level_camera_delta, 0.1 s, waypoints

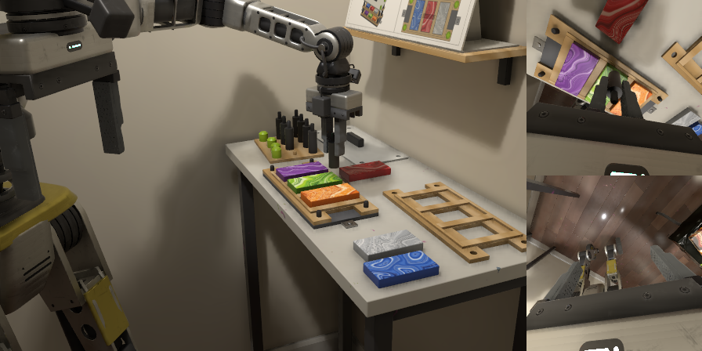R -186 170 488, 0 100 0, -37 0 -93, 110. L 125 374 1076, 0 100 0, 64 0 -77, 21. Base. Camera 465, -2 37 93, 100 5 0

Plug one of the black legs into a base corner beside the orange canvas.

R500500501 L525500429500525500492 B500500500
